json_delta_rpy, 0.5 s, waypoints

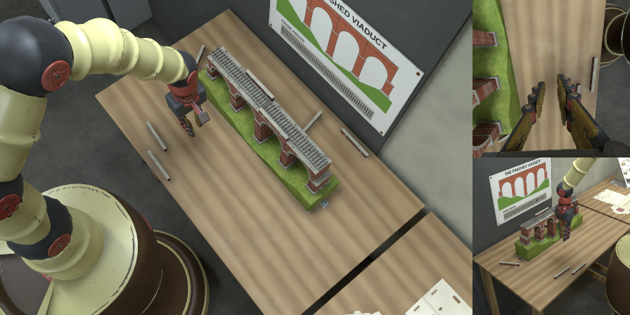R 463 104 158, 0 0 -100, -100 3 0, 22. Base. Camera 223 -429 1298, 22 31 -93, 78 -63 -3

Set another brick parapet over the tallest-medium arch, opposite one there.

{"arm": {"position": {"x": -132.8, "y": 27.2, "z": -101.3}, "rotation": {"roll": 0.2, "pitch": -0.1, "yaw": -0.9}}, "base": {"forward": 0.0, "left": 0.2, "turn_left": 0.0}}
